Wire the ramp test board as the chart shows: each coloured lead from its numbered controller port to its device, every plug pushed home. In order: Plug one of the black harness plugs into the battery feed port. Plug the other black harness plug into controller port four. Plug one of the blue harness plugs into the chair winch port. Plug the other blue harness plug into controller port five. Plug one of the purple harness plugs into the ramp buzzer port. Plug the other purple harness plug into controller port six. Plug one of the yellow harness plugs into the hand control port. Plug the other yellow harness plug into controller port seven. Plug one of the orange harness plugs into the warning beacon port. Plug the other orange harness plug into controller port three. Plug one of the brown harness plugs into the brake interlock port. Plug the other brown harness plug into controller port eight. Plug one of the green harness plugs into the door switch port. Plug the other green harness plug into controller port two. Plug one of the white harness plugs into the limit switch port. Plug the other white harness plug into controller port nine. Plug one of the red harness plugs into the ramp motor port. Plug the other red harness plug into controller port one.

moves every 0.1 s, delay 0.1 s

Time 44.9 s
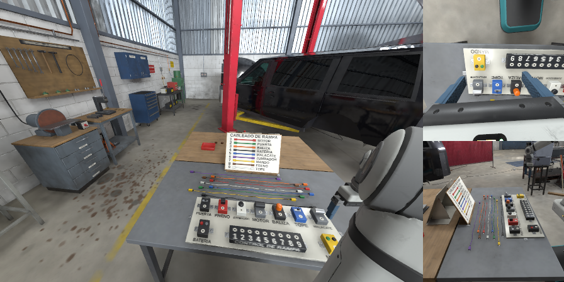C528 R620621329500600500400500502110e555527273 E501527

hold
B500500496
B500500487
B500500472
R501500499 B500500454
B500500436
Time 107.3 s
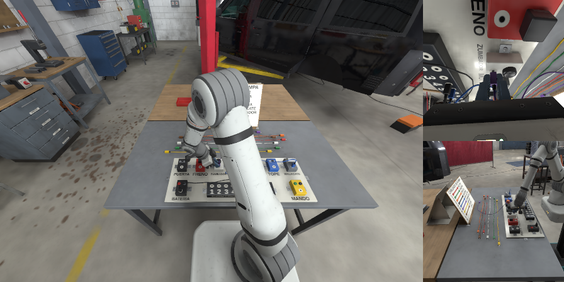C547 R508665360554584509484500599013e503537313 E500546

R500509500
hold
hold
hold
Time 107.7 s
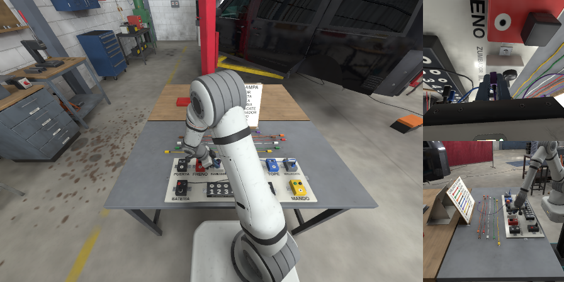C547 R508667360554583509484500599013e502538314 E500546

R500502500
R500499499
R500498499
hold
hold
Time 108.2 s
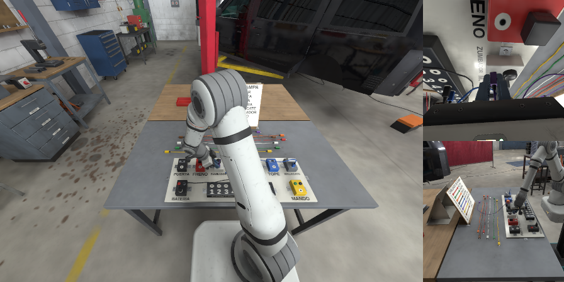C547 R508666360553584509484500599013e503538313 E500546

R499498499499500499510
R499498499499500499505
R500498499500500500500
hold
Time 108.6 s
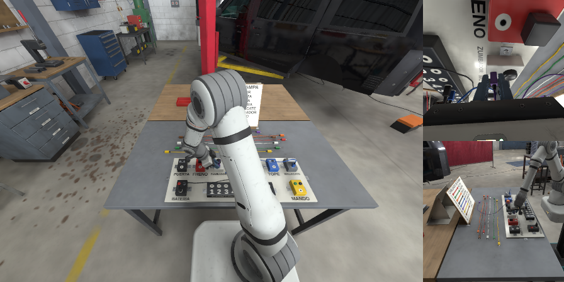C547 R508666360554584509483500599018e503538313 E500546

R499498500
R496494500
R492486499
R488478498
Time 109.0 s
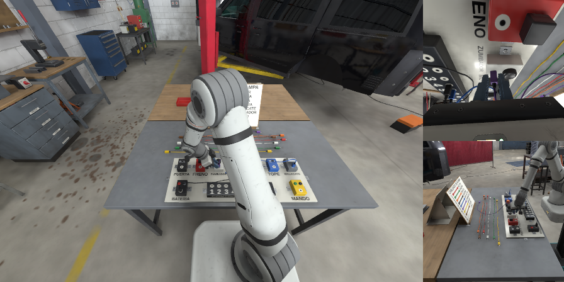C547 R507665359554584509483500599018e503537312 E500546

R488469500500500500506
R492459503
R502451510500499501500
R512447517499498503500
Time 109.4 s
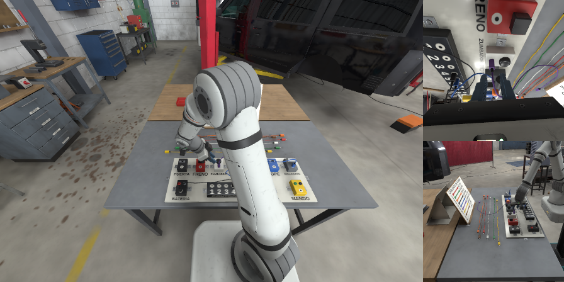C547 R503651360553584509483500599024e505532305 E500546

R522454526498495508500
R532468536496491515500
R538483542493485520500
R540493544492480522500
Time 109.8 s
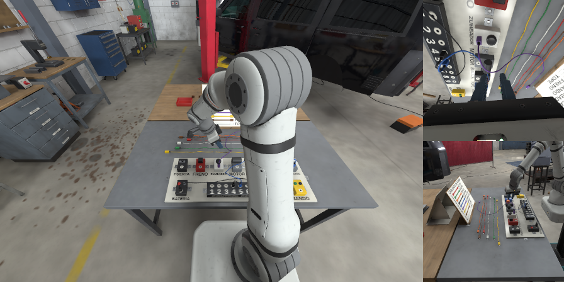C547 R513634372539592510474500597024e518525298 E500546

R537498542491475521500
R533499537490469518500
R530500533489464515500
R529500532487459513500
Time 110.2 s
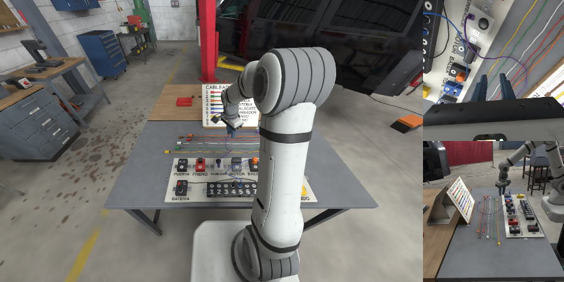C547 R529633390505600504435501576024e532528307 E500546

R530500533485455511500
R531500534483454509500
R532500534482454506500
R532500534481454503500
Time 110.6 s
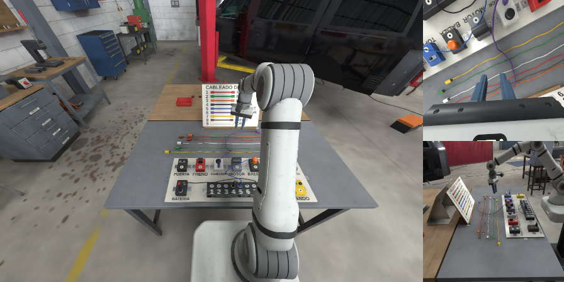C547 R540633402495599484405500530024e538537322 E500546

R531500534481454500500
R531500535481454497500
R531500535481453493500
R531502535482454490500
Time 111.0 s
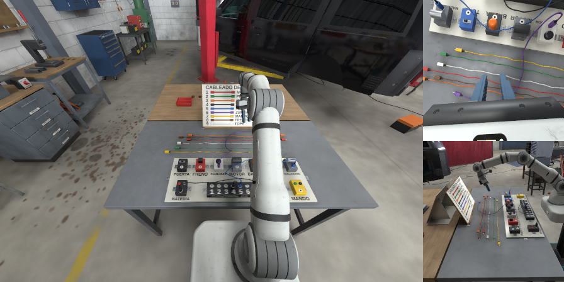C547 R553632416513591461406499466024e541561344 E500546

R529505534484456487500
R529516531487459486500
R528529528490463485500
R528542526492466485500
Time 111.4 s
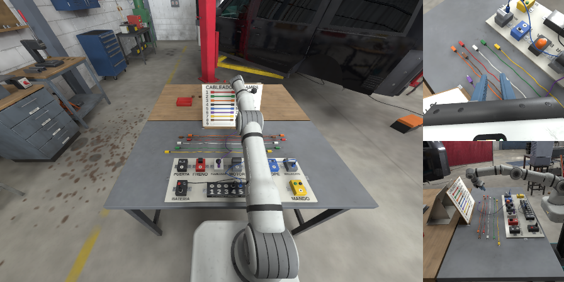C547 R566637428551577462441499419024e537589357 E500546

R526551525494469485500
R525554523496471485500
R522551521498474486500
R516538517499479489500
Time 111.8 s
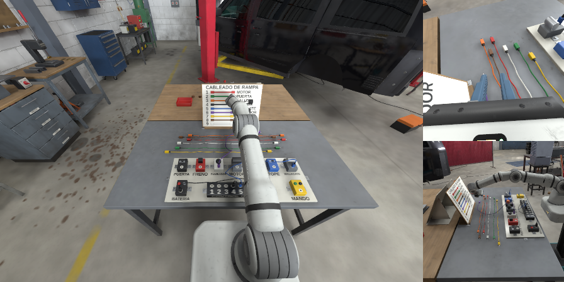C547 R577658437576562482478499402024e535595358 E500546

R509525512500485493500
R503512507501492496500
hold
hold
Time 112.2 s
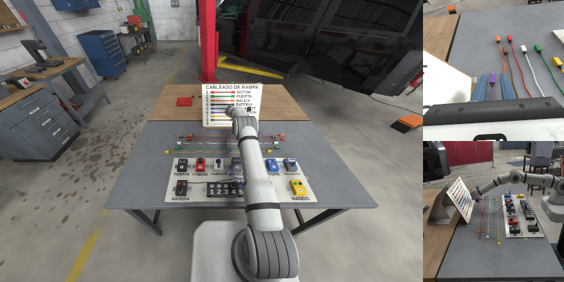C547 R581667442583555495495500400024e534597359 E500546

R500499500
hold
R503503500
R506507501
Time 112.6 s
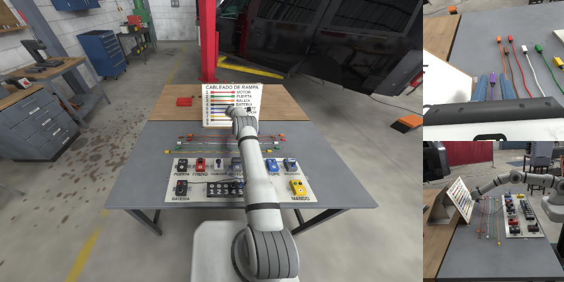C547 R582667442584555496495500400024e535597359 E500546

R511513502500499500500
R514517502
R513520501
R510518500
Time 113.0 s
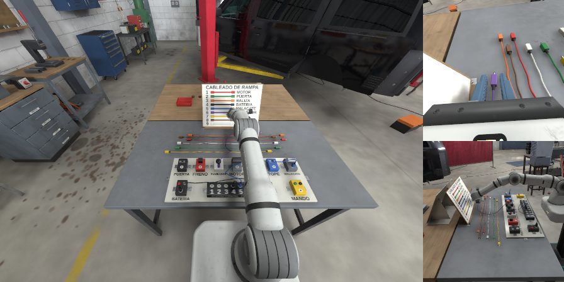C547 R586674442584555496496500400024e537602360 E500546

R505514500
R503509500
hold
hold
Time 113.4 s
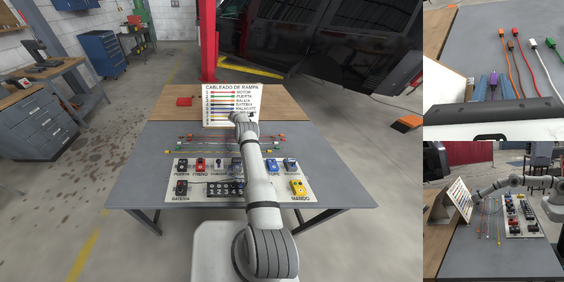C547 R588678442584555496496500400024e538606360 E500546

hold
R500500499500500500476
hold
hold
hold
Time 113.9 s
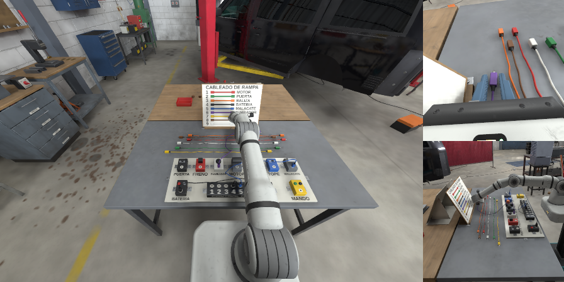C547 R588678442584555497496500400017e538606360 E500546

hold
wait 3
R499494500
R496487499500500501500
R491473497500500504500
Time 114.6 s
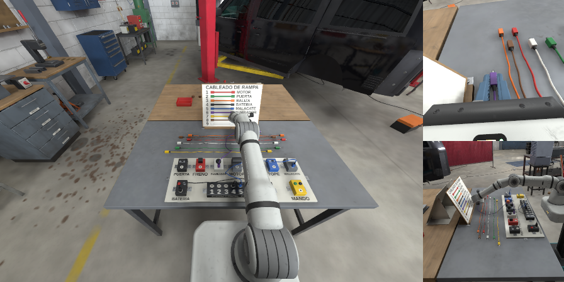C547 R588678442584555496496500400013e538605360 E500546

R486461493500500507500
R480448488500500511500
R476441483500500515500
R473437481500500518500
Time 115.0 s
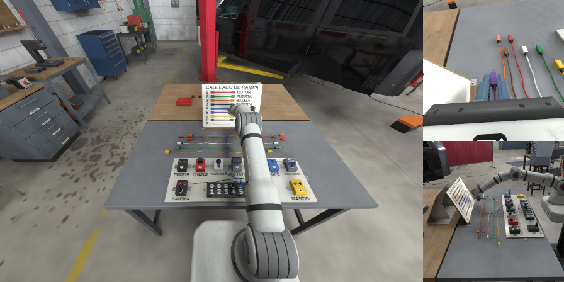C547 R583663440579562497496500400013e537588357 E500546

R474439479500500519500
R475447472500500520500
R477459463500500521500
R480475449500500523500
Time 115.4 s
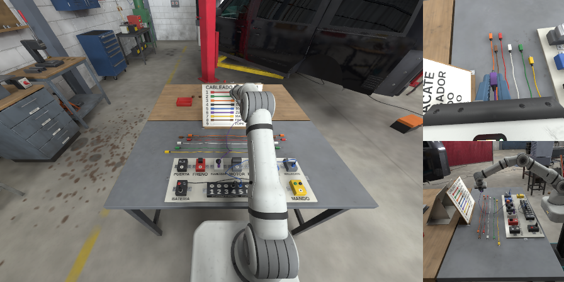C547 R572639431560580498497500400013e537561344 E500546

R483489438500500524500
R484497431500500525500
R484499429499500526500
R484501429499500526500
